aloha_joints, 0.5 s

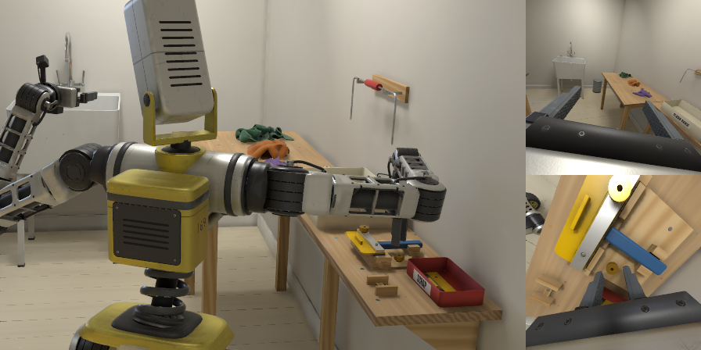R joints 77 63 -74 79 -97 93 -58, 483 -422 887, 1 0 -100, 96 -28 1, 35. L joints 0 57 61 136 -116 75 15, 372 442 1212, 99 10 -7, 10 -99 -6, 110. Torso joints 358. Base. Camera -1228 -519 1495, 93 25 -26, 27 -96 4
[-0.006, 1.001, 1.061, 2.371, -2.033, 1.315, 0.266, 1.00, 1.337, 1.099, -1.285, 1.385, -1.691, 1.621, -1.018, 0.32, 0.358, 0.000, 0.000, 0.000]

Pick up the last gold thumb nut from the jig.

[-0.005, 1.005, 1.061, 2.370, -2.032, 1.316, 0.268, 1.00, 1.377, 1.122, -1.348, 1.388, -1.662, 1.601, -1.201, 0.32, 0.357, 0.000, 0.000, 0.000]
